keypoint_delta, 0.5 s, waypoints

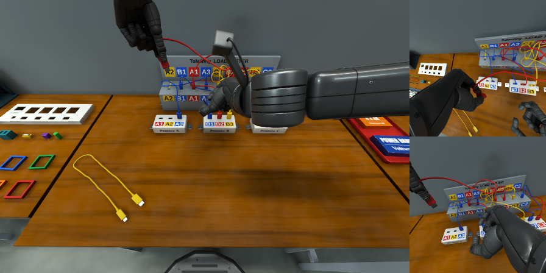R 0 253 328, -66 71 26, 36 -1 93, 15, tips 17 26 107, 17 68 108, 7 44 74, -10 40 66, -21 39 60. L -104 152 380, 31 91 -27, 54 -41 -74, 0, tips 15 -38 124, 16 -56 125, 7 -45 63, -10 -43 56, -22 -42 51. Base. Head 0 36. Camera 427, 0 76 65, 100 0 0

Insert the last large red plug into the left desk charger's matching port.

R516490510497500481493500491t500500500i500500500m500500499r500500500l500500500 L480476506428529555443514565t501489496i502512496m500500500r500500500l501501500 B500500500 E499500
